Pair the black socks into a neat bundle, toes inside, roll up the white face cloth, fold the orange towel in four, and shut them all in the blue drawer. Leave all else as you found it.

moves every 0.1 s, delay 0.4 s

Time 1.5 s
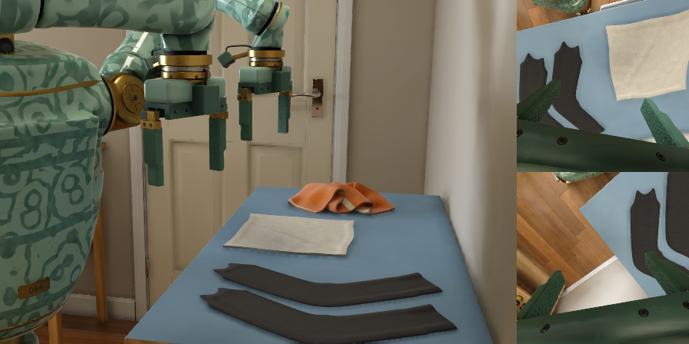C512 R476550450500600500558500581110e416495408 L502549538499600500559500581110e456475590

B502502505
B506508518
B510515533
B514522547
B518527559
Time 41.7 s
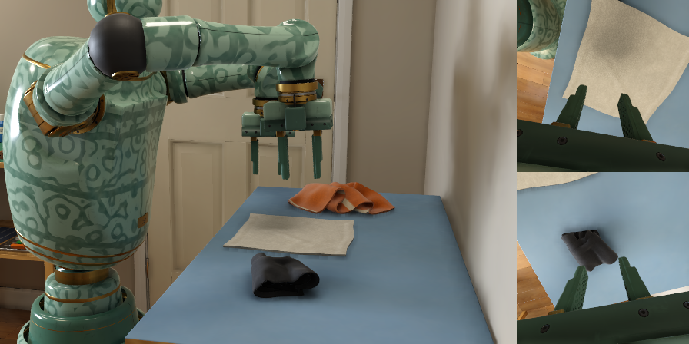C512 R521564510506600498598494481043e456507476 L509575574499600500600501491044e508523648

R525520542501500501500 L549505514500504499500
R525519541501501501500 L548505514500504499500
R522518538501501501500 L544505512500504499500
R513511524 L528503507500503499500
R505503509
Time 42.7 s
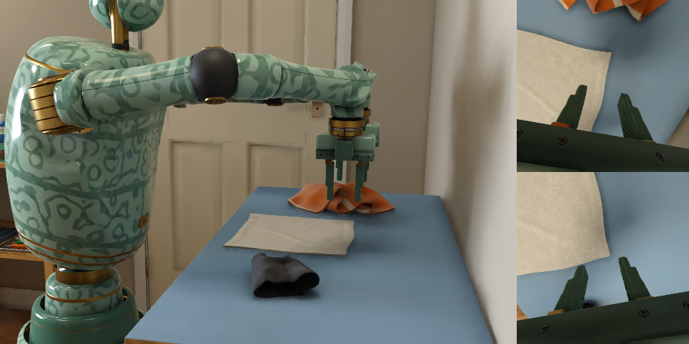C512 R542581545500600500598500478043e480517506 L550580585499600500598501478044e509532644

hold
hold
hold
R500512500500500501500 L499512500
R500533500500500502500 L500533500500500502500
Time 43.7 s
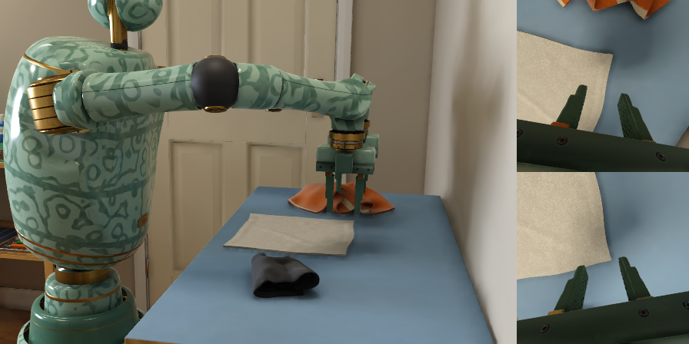C512 R542594545497600501598503478043e482525508 L551593585497600500598503479044e508540643

R499508500 L499509500
R499505500 L499504500
R500504500
L500503500
R500503500 L500502500
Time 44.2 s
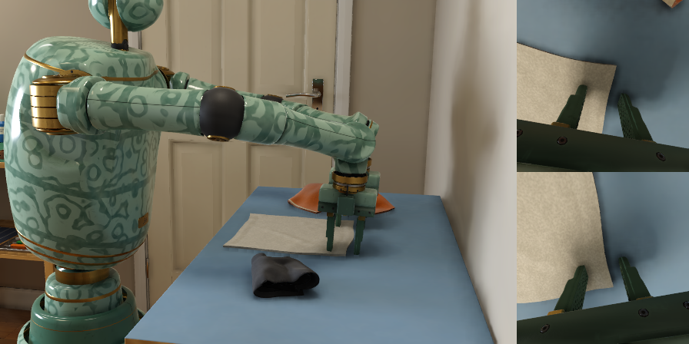C512 R542608545495600501598505478043e483534511 L551608585495600501598505479043e507548640

R500502500
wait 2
R498502500500500500486 L498502500500500500486
R496502501 L496502501
R495502501500500499484 L495502502500500500484
R494502501 L494502502
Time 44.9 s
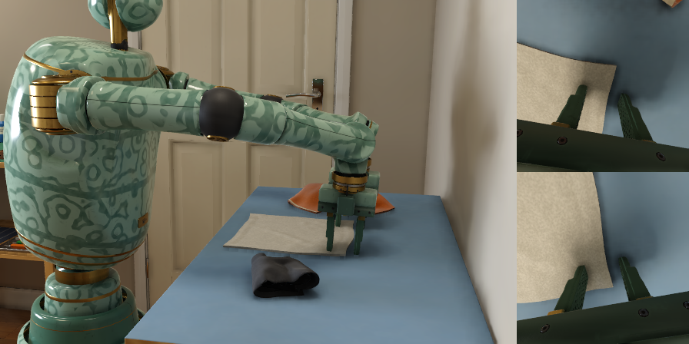C512 R542608545495600501597505478043e483534511 L551608585495600501598505479043e507548640

R494502501500500500493 L494502501500500500493
R493502501500500500493 L493502502500500500493
R494502501 L495502502
L497502501
hold
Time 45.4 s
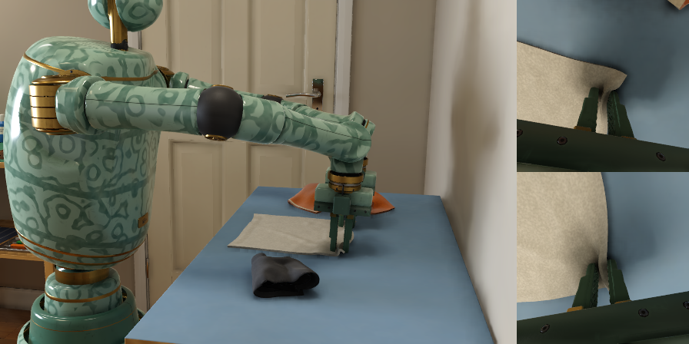C512 R539608546495600501598505478007e482533508 L548607586495600501597505478007e507548643

hold
R495493501498500493500 L496493501499500493500
R492486501496500486500 L493485502498500485500
R490483502495500483500 L490484503497500482500
R489487503496500483500 L489488503496500482500
R488493503496500483500 L488494503496500483500
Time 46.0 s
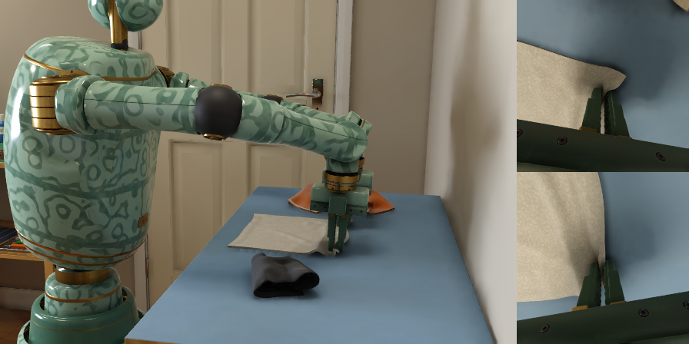C512 R538608546497600501598504478007e481532505 L547607586496600501598504478006e507548647

R488497502496500483500 L487498503497500483500
R487501502496500483500 L487501503497500483500
R486504503496500483500 L487504503496500483500
R486506503496500482500 L487507503496500483500
R487507503496500483500 L487507502497501484500
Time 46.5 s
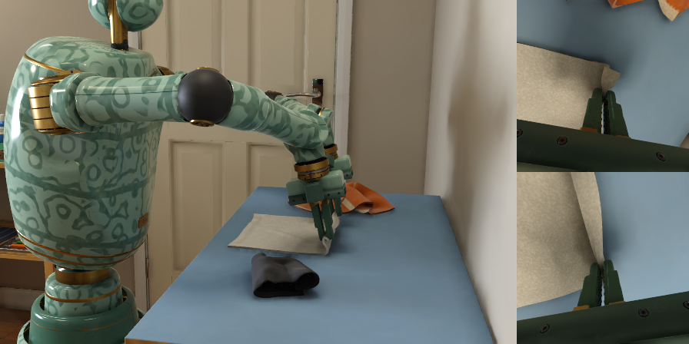C512 R533602547528596493593471480005e476524494 L541601587529596494593470480005e506548662

R492504503498500490500 L491504501498501490500
R497501501 L497501500499500496500
hold
hold
R498498501500500502508 L498498501501500502508
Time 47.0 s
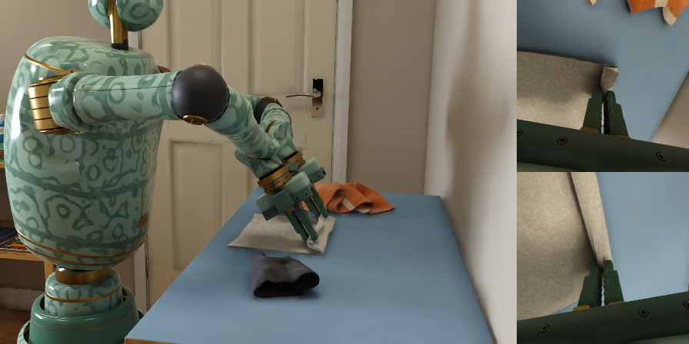C512 R525605548556582487580442483005e476525494 L534604589556582487580443482005e504553668

R497496501501500503521 L496496501501500504522
R496493501501500504500 L495493501501500504500
R495492501501500505504 L495492501501500505503
R494488501502500510500 L494488501502500510500
R493484501503500515503 L494484501503500515504
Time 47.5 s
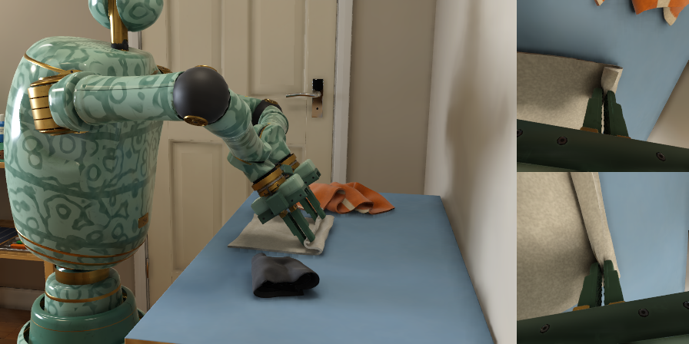C512 R525604549555582487580443483025e476524494 L534603589556582488580443482023e504553668

R496481501504500518500 L496480500504500518500
R501479500504500519500 L500478499504500519500
R510477498504500519500 L509477498504499519500
R518475496504500518505 L518476496504499519504
R522475495505500518500 L522474495503500519500
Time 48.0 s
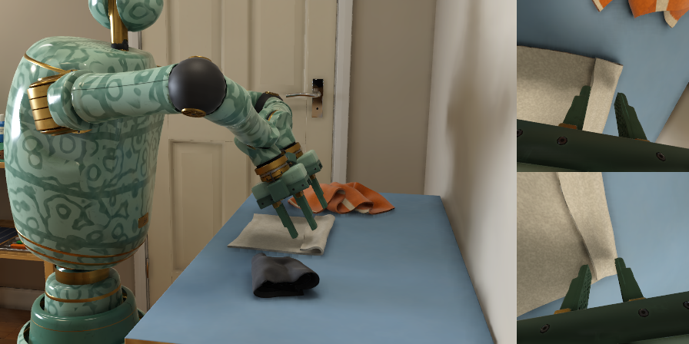C512 R522598549539591491589460481033e474519492 L531597589540591491589459480034e506545667

R522477496504500517500 L521476495503500517500
R513485498503500511500 L513485497502500510500
hold
hold
hold
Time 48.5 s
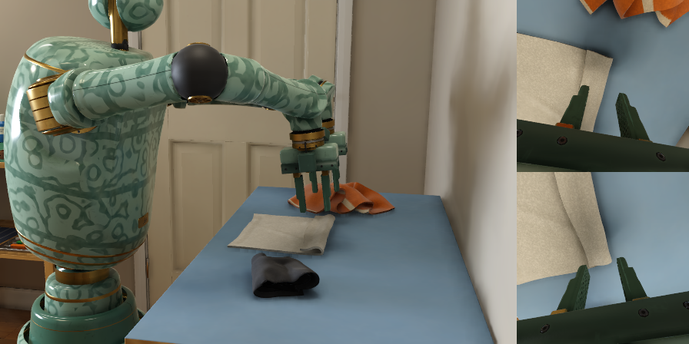C512 R530585547506600498597494478038e477515500 L539585588505600499598494479038e509534654

R500503500 L500503500500500500500
R500520500500500503500 L499520501501500504500
R499539500501500507500 L497539501501500507500
R498549500502500509500 L497549501502500509500
R498546500502500508500 L497547501502500508500
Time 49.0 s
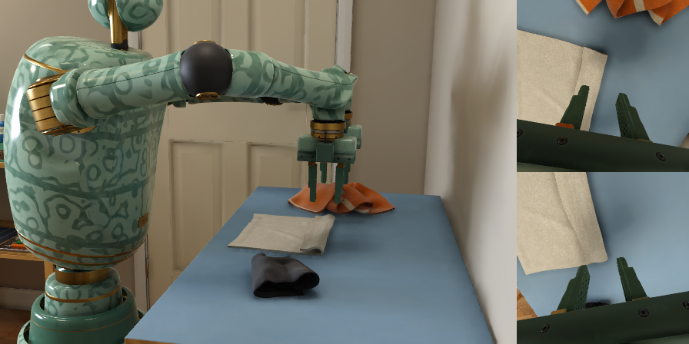C512 R533583547499600500598501478038e478515501 L541582587500600500598500478038e509533652

R498529500501500505500 L497536501501500504500
R499515500 L498523501500500501500
L499512501
R500501500 L499505500
hold
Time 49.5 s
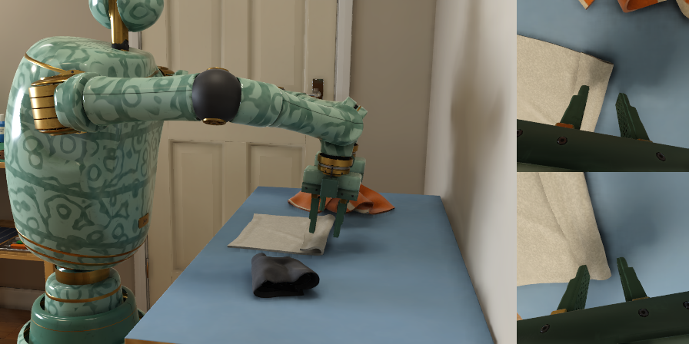C512 R532604547486599502597514479038e482529507 L540604587486599503597514479038e508546646

R500502500 L499503500
R500502500 L499502500
R500502500
hold
hold
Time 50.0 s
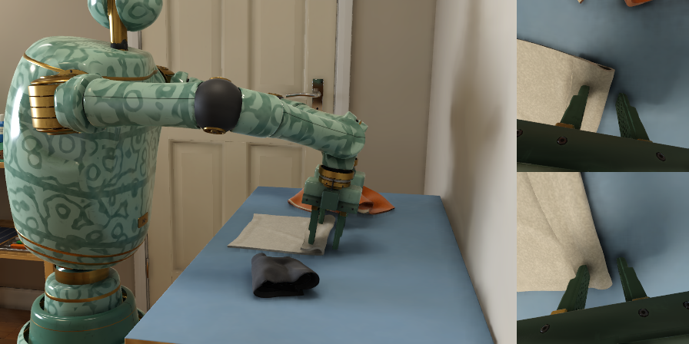C512 R532606547486599502597514479038e482531507 L540607588487599503597513479038e507548646

hold
R500501500 L499501500
R499502500
R499503500
R499503500
hold
